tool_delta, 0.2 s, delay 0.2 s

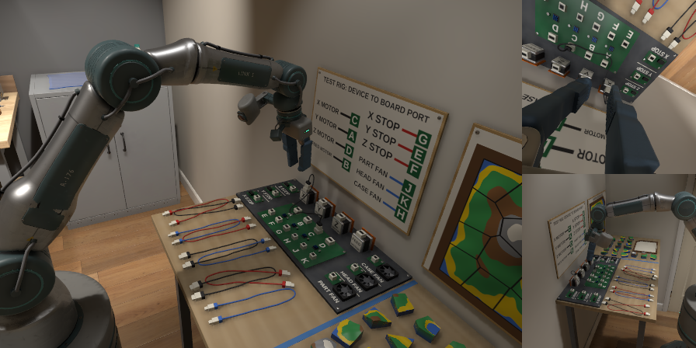R 115 444 870, 18 97 16, -63 -1 78, 29. Base. Camera 628, 2 49 87, 100 -5 0

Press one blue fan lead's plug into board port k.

R605453470504542504500 B500500500
